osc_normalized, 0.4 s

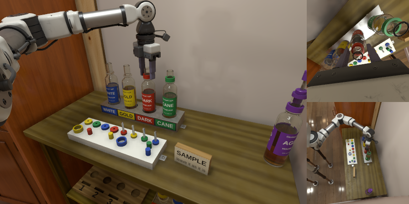R 768 6 215, 0 1 -100, -42 -91 -1, 52. Base. Camera 176 -319 457, 78 40 -48, 44 -90 -4

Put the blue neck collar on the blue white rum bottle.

[-0.014, -0.001, 0.178, 0.000, 0.000, 0.000, 0.06, 0.000, 0.000, 0.000]
